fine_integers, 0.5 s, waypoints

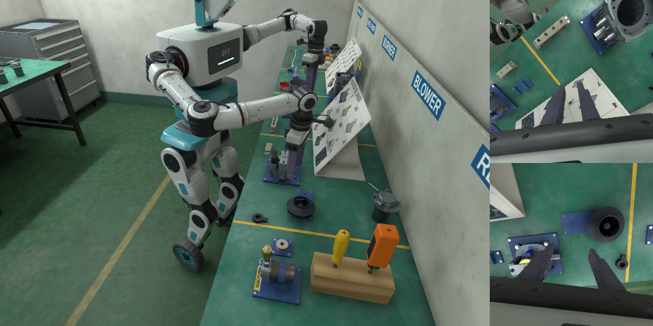R 529 -137 113, 0 0 -100, 11 -99 0, 74. L 380 330 217, 0 0 -100, 10 99 0, 26. Base. Camera 812 -912 713, -43 69 -58, 84 54 0
52880,-13747,11250,-31346,-1725,61,7406,38001,32954,21733,1646,31372,61,2557,0,0,0

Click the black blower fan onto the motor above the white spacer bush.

59651,-21521,7666,-31372,-1709,-6,7406,38007,32955,21731,1645,31376,63,2557,-1,0,1
